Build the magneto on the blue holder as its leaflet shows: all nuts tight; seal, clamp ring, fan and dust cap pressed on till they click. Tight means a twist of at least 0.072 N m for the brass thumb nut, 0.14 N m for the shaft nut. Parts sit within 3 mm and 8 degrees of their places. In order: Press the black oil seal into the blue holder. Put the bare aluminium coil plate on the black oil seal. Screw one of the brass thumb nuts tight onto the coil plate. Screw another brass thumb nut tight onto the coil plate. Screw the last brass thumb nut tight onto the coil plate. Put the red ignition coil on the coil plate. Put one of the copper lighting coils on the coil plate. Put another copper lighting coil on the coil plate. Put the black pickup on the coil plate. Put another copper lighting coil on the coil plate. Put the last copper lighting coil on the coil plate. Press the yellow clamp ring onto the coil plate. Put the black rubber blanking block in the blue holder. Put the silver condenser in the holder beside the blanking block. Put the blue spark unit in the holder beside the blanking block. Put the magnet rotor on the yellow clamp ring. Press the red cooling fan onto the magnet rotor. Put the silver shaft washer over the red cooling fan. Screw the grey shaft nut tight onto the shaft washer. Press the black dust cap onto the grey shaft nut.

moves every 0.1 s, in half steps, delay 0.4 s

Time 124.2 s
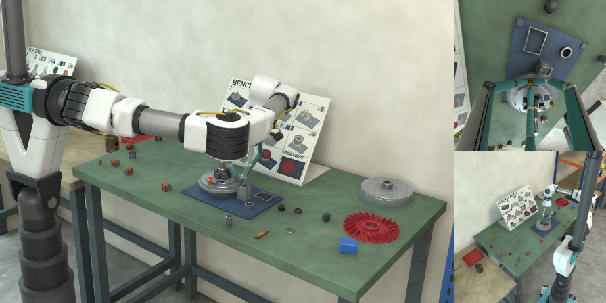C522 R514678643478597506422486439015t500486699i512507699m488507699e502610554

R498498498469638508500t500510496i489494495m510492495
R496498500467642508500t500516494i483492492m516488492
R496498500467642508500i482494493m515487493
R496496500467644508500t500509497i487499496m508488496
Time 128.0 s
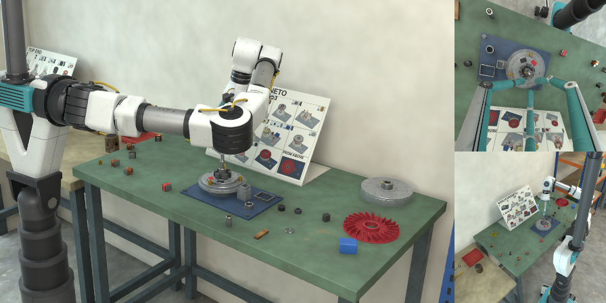C522 R497652651482598505438485577025t500481699i516509700m484509700e506609565

R356534563506436492500
R356536565506434492500e496528630
R356536565506434492500
R356538565507434490500e477510643
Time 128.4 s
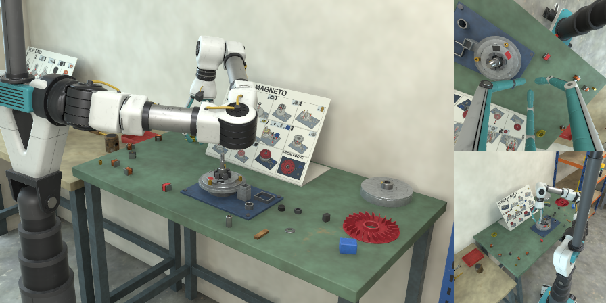C522 R476655661486599504418486556025t500481699i516509700m484509700e508611577

R358538566505434490500e467502646
R358540564504436492500e453502647
R358542564502438492500
R360544564502440494500
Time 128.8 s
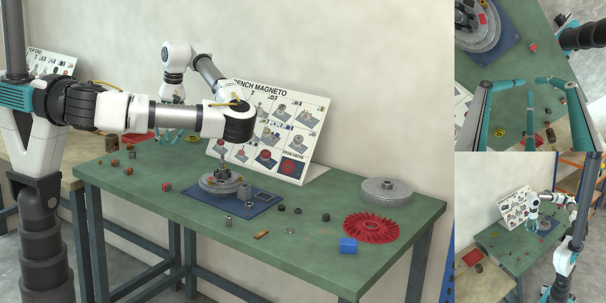C522 R452661672489599502403489520025t500481699i516509700m484509700e508617602

R360546564502444494500
R360546562502448494500
R360550562502452494500
R374554557502454494500
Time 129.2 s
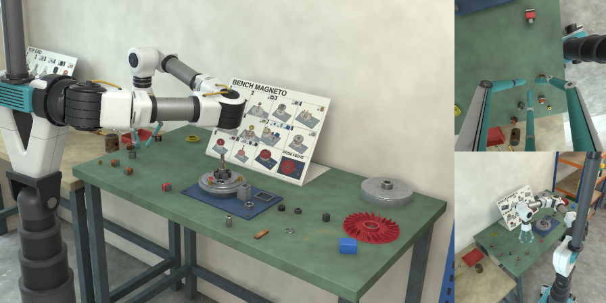C522 R429668683494600501402494482025t500481699i516509700m484509700e500617629

R399560544500456496500
R434550528500466496500
R465532514502480498500
hold
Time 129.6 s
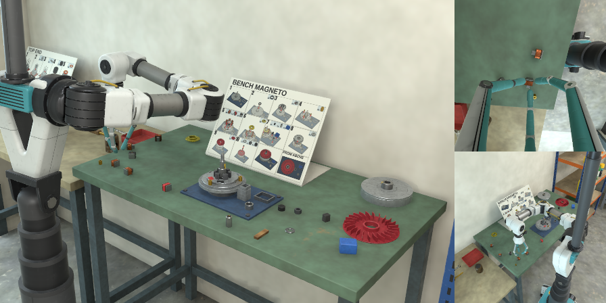C522 R405677694498600500412498452025t500481699i516509700m484509700e483621653

hold
hold
R496502496
R492506494500498500500
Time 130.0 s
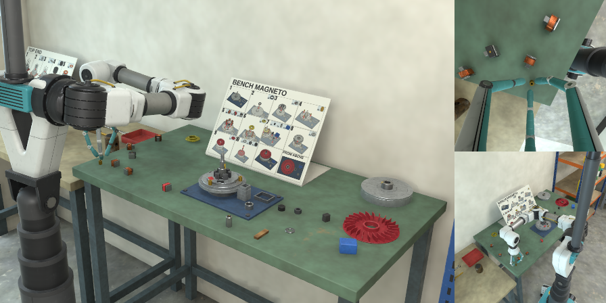C522 R392686701501600500425500434025t500481699i516509700m484509700e471624663

R492512494
R494518496
R496520498
R498518500
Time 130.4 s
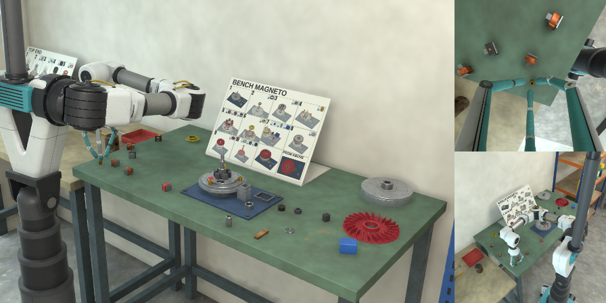C522 R392686700500600500425500434025t500481699i516509700m484509700e471625663

hold
hold
hold
hold
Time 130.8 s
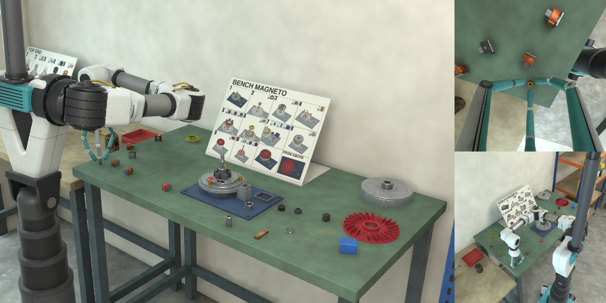C522 R391690700500600500426500433025t500481699i516509700m484509700e471626663

Rt500504501i495497500m505497500
hold
Rt500504501i495497500m506497500
Rt500506500i495497500m506497500
Rt500506500i495497500m506497500
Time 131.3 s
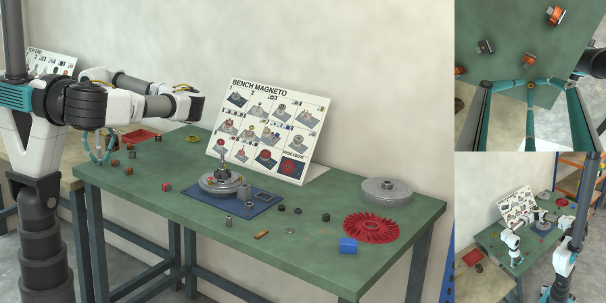C522 R391691700500600500426500433024t500481699i516509700m484509700e471627663

Rt500507499i495497499m506497499
Rt500503499i496498498m504498498
Rt500506497i491495496m509495495
Rt500507497i489494496m511493495
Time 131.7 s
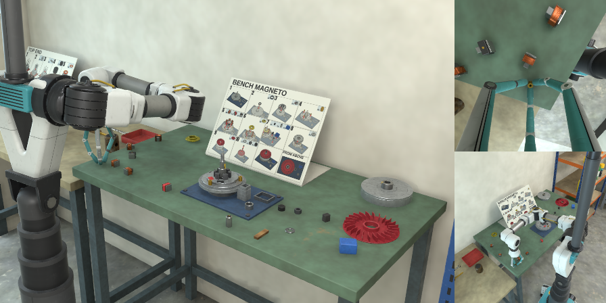C522 R391691700500600500426500433010t500488700i510506700m490506700e471627663

Ri490495496
Rm510494496
hold
hold
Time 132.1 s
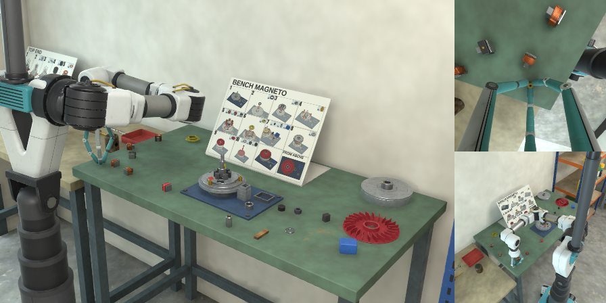C522 R391690700500600500426500433008t500490699i509505700m491505700e471627663

R508468492500486500500
R523440485500468500500
R548426471500444500500
R571434456498426500500
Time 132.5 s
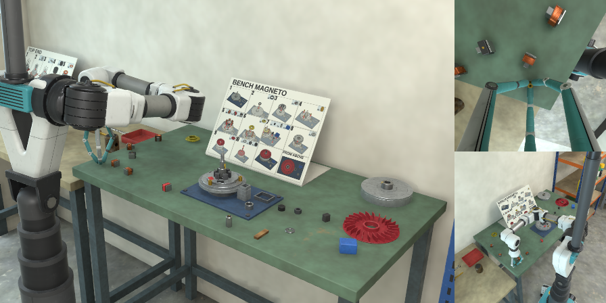C522 R391691700500600500426500433007t500490699i509505700m491505700e471627663

R589446447498414500500
R597454446498406500500
R599460446500398500500
R599464446500392500500
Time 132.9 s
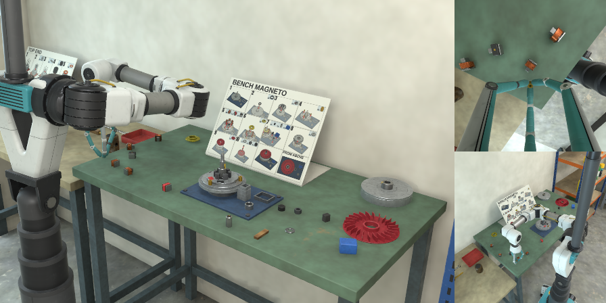C522 R398681696500600501446500416007t500490699i509505700m491505700e478620659

R601466448498384498500i490497496
R603466448498378498500
R605466450498370498500
R605468450500366500500
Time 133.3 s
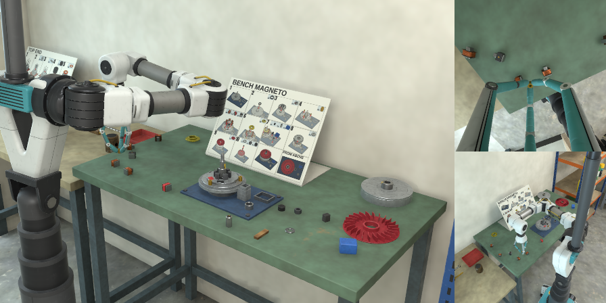C522 R413674688499600501493501400007t500490699i509505700m491505700e489616648

R607470452500364500500
R607472454500364498500i491495497m511496496e538482374
R609472458500366498500e530482376
R609472460498368498500e523484381
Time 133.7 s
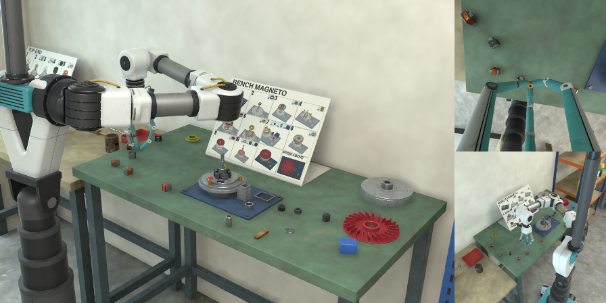C522 R434668678499600500569501427007t500490699i508506699m491505700e502612624

R611474461498374498500e515488387
R610476463498380498500e511490390
R612476465498388498500
R612476467500394500500
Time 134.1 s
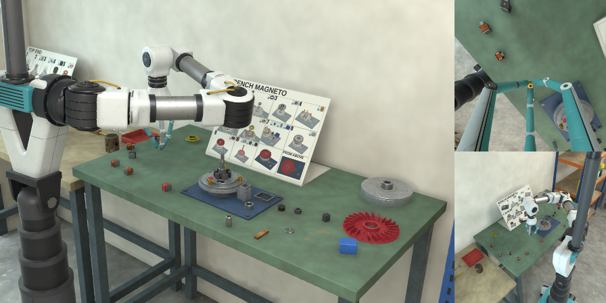C522 R453664671499600501600501497007t500490699i509505700m491505700e508609603

R614480469500400500500
R612490469500408500500
R598518472500420498500
R579548479500434498500
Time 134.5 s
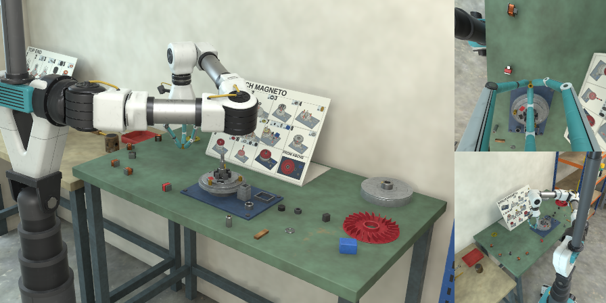C522 R473660665500600500580500561007t500490699i509505700m491505700e509608587

R549578487500458498500
R522588493
R504566498500492498500
R498534500500498498500
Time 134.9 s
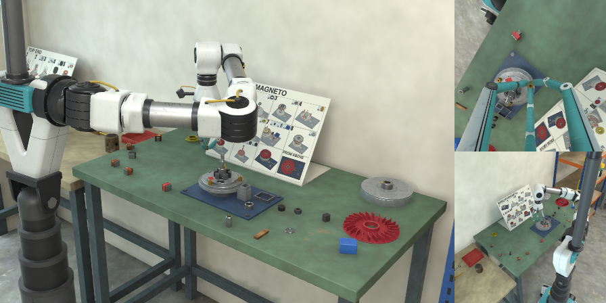C522 R490662660499600500542500591007t500490699i509505700m491505700e508608575

hold
hold
hold
R494498500
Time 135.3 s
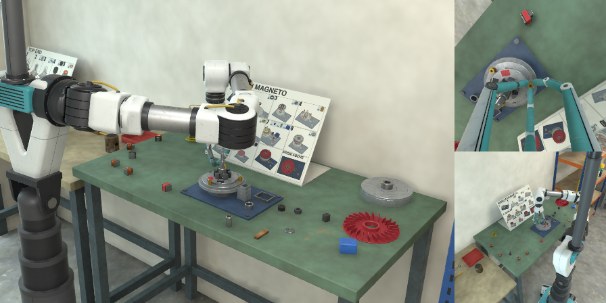C522 R494674659500600500533500594007t500490699i509505700m491505700e507611572

R494500500
R494502500
R496504498
R498506498
R498508498
R498510500
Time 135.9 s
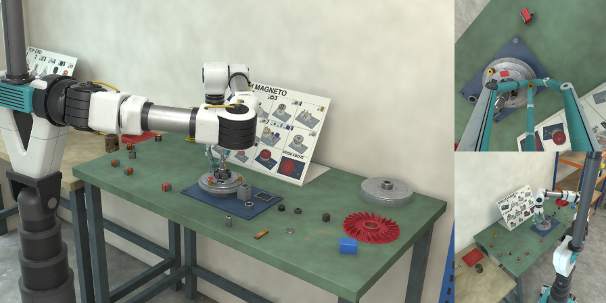C522 R494675659500600500533500594007t500490699i509505700m491505700e507611572

R496508500i489495496m511496496
R496504500
R496500500
hold
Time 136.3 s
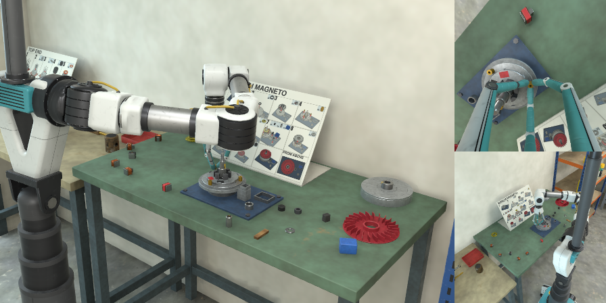C522 R493676659500600500533500594007t500490699i509505700m491505700e507611572

hold
R496498504490546491500t500509497i486493494m517492493e504498526
R494498506481594483500i485492494m518492493
R493498510475628474500i484492493m517491493
R493496512478638469500t500507498i485495495m513491495
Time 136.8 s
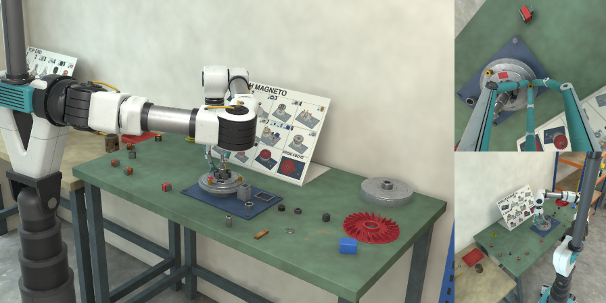C522 R493677659500600500533500594007t500491699i508506700m491506700e507612572

R496496508488640467500t500509497i484496494m514490494
R496496504500642468500i483496494m514489494
R498496500510640471500i483497494m516489492e500500506
R498496498514640471500
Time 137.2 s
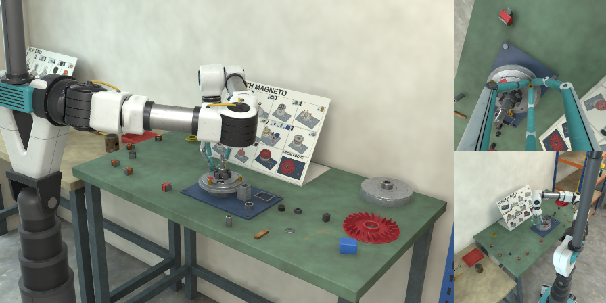C522 R493678659505599490569504573006t500491699i509503699m493507700e508612580

R498496498514640471500
R498496498514640471500
R496496498514640471500
R496496498514640469500
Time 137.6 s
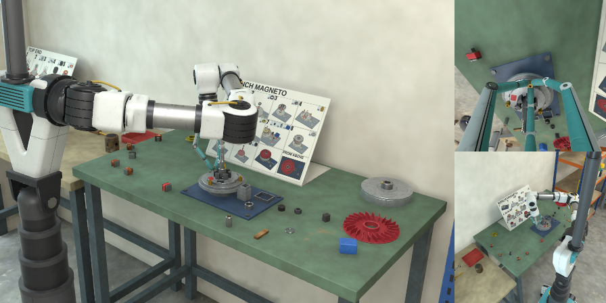C522 R493677660510597480599488489006t500491699i509504699m492506700e509613589

R496496498514640469500
R496496500514640471500e500500498
R496496500514640471500e502486496
R496496498514640471500
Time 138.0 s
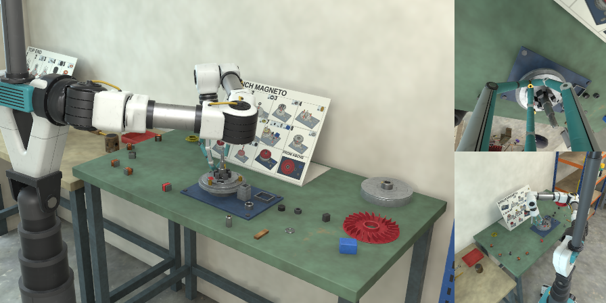C522 R493677660509598480555478420006t500491699i509504699m492506700e509615589

R496496498514640471500i482496493m515489493
R496496498514640471500
R496496500514640471500e500500496
R496496500514640471500
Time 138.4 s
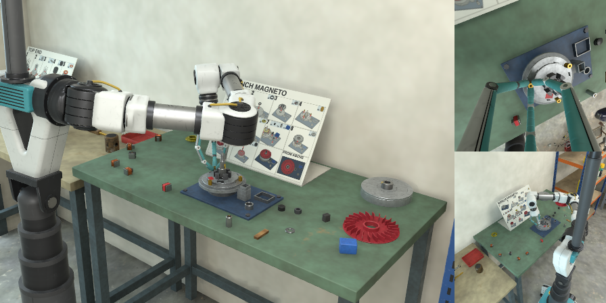C522 R494677660510598480485482403007t500491699i509505700m492506700e509614589

R496496500514640471500
R496496500514640471500
R496496500514640471500
R496496500514640471500i482497493
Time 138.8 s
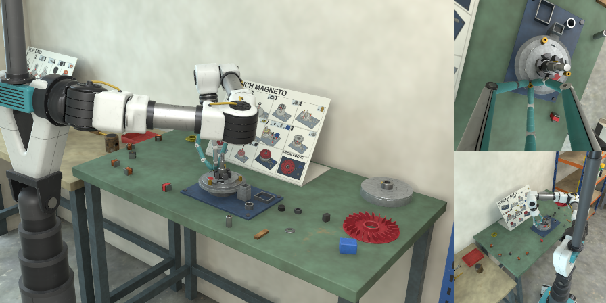C522 R494677659509598480417497445007t500490699i509504700m492505700e509614588

R496496500514640471500e500500496
R496496500512632473500
R498496500509594481500i483498494m514489494
R498496500505550488500
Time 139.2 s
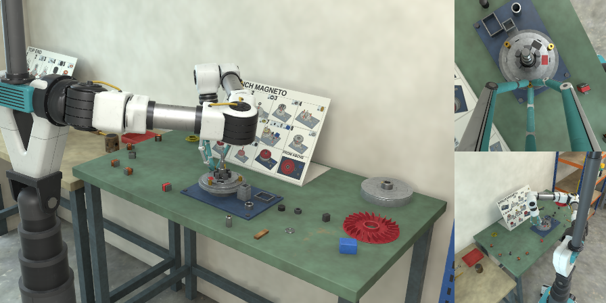C522 R493677660509598480404514524007t500490699i509504700m492505699e509615588

hold
hold
Rt500510496i486492494m518493493
hold
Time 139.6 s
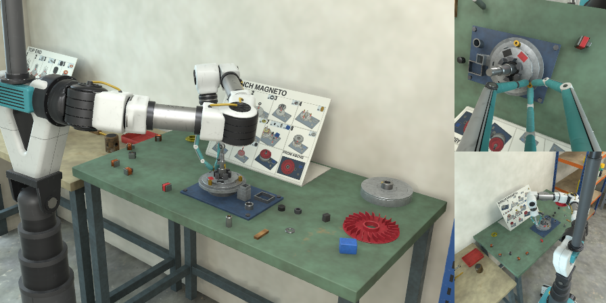C522 R493677659510598480449522583007t500490700i508505699m491505700e509615589

R498496500500494502500t500505498i494496498m509497497
R498494500498486504500t500500501i499500500m500499500
R498492500495458510500t500499500i501501500m499500500
R496492500491418515500t500498500i501501500m499501500
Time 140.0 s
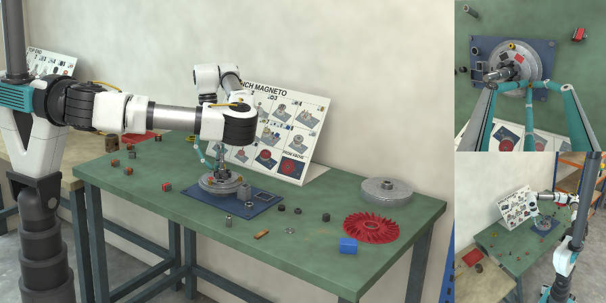C522 R493677659510597480457522587007t500490699i506508699m490502700e509615589

R496492500489382523500t500498499i501501499m499501499
R496494500486364527500t500497500i502501500m498502500
R496496500486358529500i503501500m497502500
R498498500484358529500t500498500i503500500m498503500
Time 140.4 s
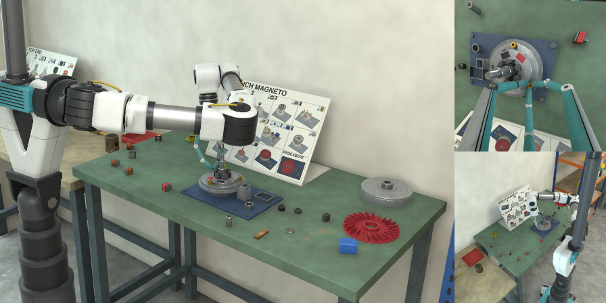C522 R493677659509598480448522583010t500489700i507509699m489502700e509615589

R498498500484356529500i503498500m500503500e500492498
R498496500486356529500
R496496500486356529500i502498501
R496498498486356529500
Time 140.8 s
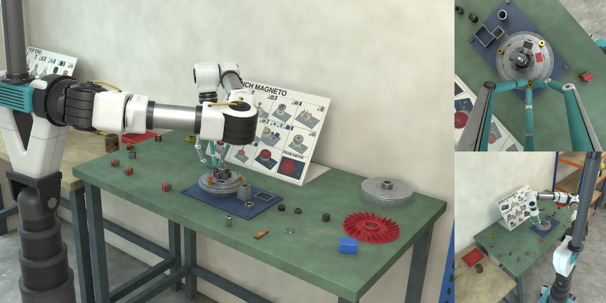C522 R493676660509598480402513515016t500486700i510510699m486504700e509614589

R496498498486356529500
R498498500486356529500
R498496500486358529500e500494496
R498498500484358529500
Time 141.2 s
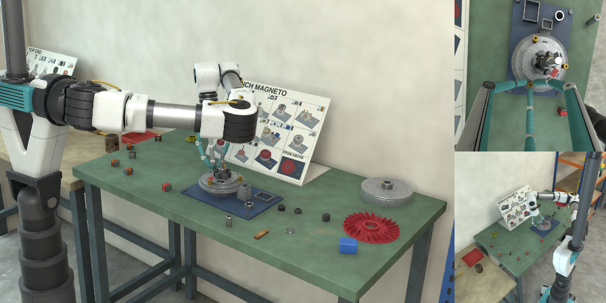C522 R493676660510597480417497444017t500485699i512508699m486507700e509613589

R498498500484356529500
R496496500486356529500
R496496500486356531500m501501500
R496496498486356531500e500490494
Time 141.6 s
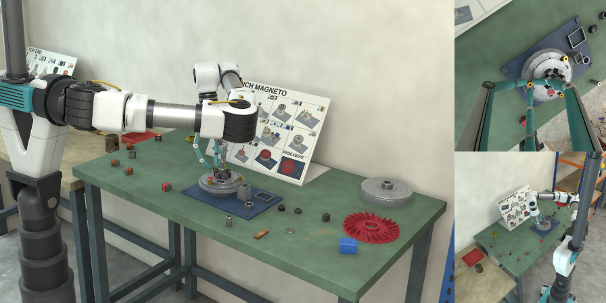C522 R493676660510597480499480402017t500485699i513508700m486507700e509612589

R498498500486356529500
R498498500486356529500
R498498498486358529500
R496498498484358529500
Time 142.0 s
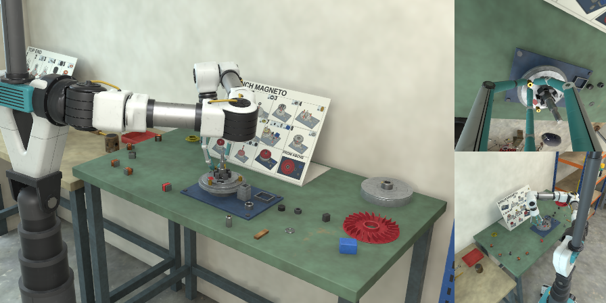C522 R493676660510597480568479430017t500485699i513508700m487507700e509612589

R496498500484356529500
R496496500484356529500
R498498500486356529500e500490494
R498502500486356529500
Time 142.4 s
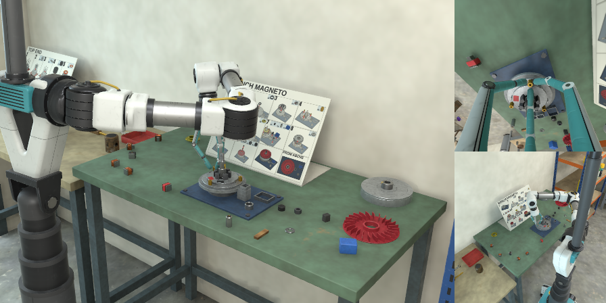C522 R493676660510598480599491507017t500485699i513508700m487508700e509611588

R498504500488382525500
R496504500491426515500
hold
hold
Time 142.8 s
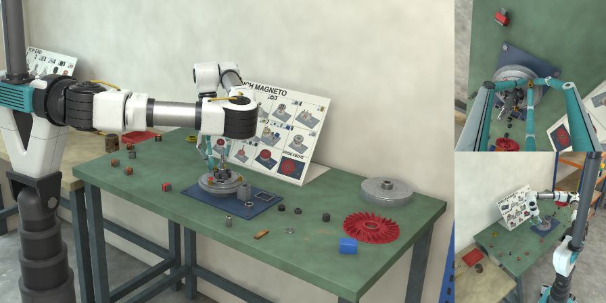C522 R493676660510597480561510579017t500485699i513508700m487508700e509611589

hold
hold
R498496498502510498500t500503500i497498500m503498500
R498496498502526494500t500505500i495497500m505497500
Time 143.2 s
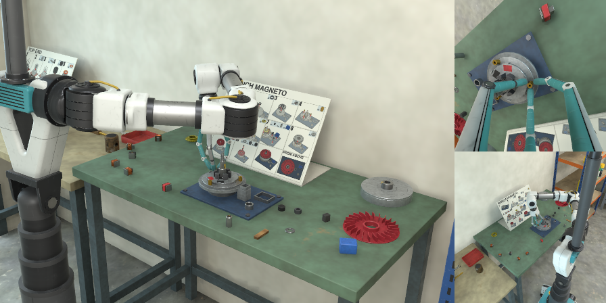C522 R493677660510597480511519598017t500485699i513508700m487508700e509610589

R498496498507564486500t500505500i495497500
R498498500511602479500t500505500i495497500m505497500
R498498500514628473500t500501500i497498499m502498499
R498498500514640471500t500505498i492496497m507494497
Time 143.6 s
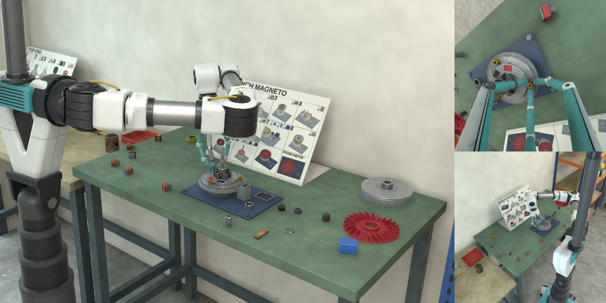C522 R493677659510597480516519597012t500488699i511506700m490506700e509610588

R498498500514644471500t500509496i486494494m512491494
R498498500514644469500t500512495i483493493m514490493e500500494
R498496498516644469500
R496496498516644469500t500511496m513490494
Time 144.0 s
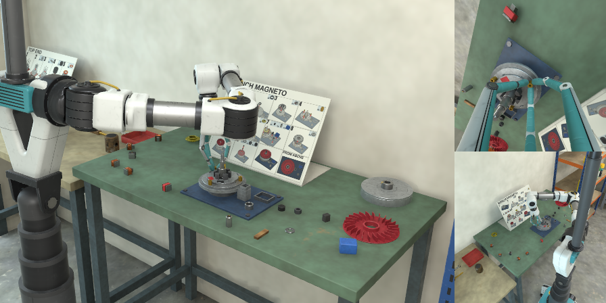C522 R494677659510597480574506567009t500489700i510504701m491506700e509611588

R498496500516644469500m512489494
R498496500514644471500
R498496500514644471500
R498496500514644469500
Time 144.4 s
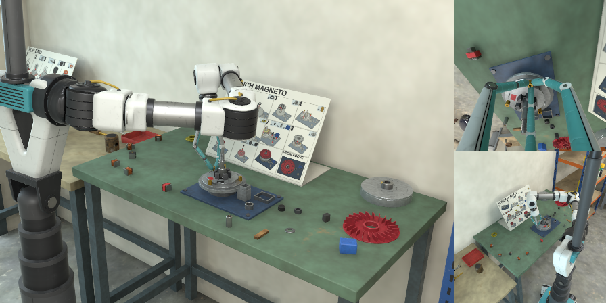C522 R493677659510597480599488489007t500490699i509504700m493507700e509611588

R498496498514644469500e500500496
R496496498514644469500
R498496498514644469500
R498496500514644469500t500510497i485494494m512488494
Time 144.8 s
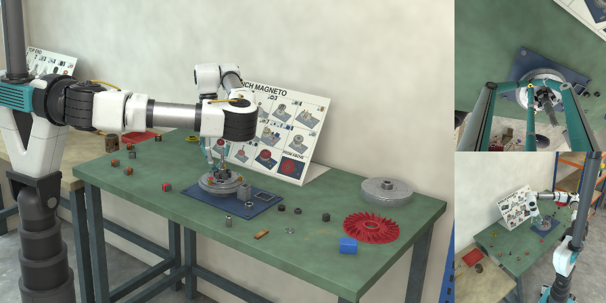C522 R494677660509598480562479425007t500490699i509505700m492506700e509612588

R498496500514644469500
R496496500516644469500
R496498500516644469500e500500494
R498496500514644469500i486492493
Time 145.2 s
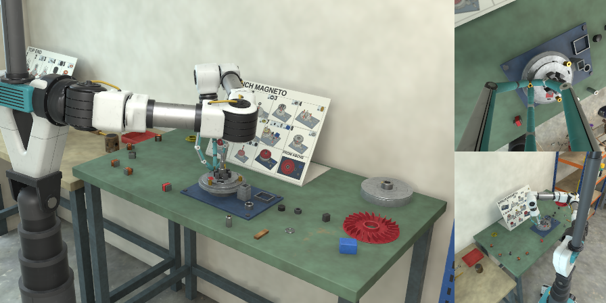C522 R494677659509597480481482404006t500490699i508505700m492506699e509613588

R498496500514644471500
R498498500514644471500
R498498500514644469500
R498496500514644469500
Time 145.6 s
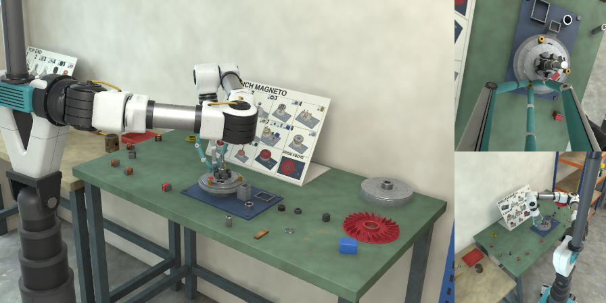C522 R493677659510598480413499451006t500490699i508506700m492505699e509614588

R498496498514644469500t500511496i487491494m511488495
R498496498514636471500e500500494
R498496498509598481500
hold
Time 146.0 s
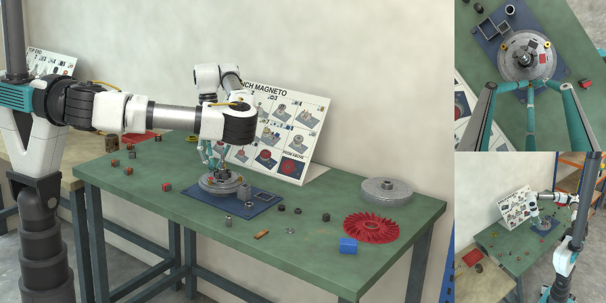C522 R493677660510597480411518543006t500490699i508505699m492505699e509615589

R498496498502518496500
hold
hold
hold
